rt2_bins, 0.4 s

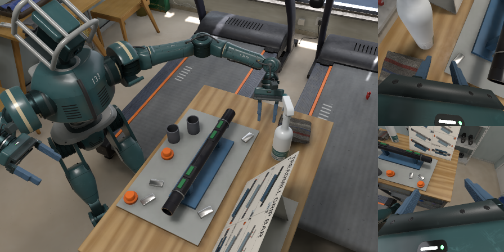R 368 -231 295, 70 46 -55, 68 -66 32, 110. L 518 552 101, 42 -47 -78, -79 -61 -6, 47. Base. Camera 1138 -219 1082, -58 38 -72, 60 80 -7

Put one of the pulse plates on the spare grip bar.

0 128 128 128 128 128 128 0 110 101 128 133 141 48 147 128 128 128
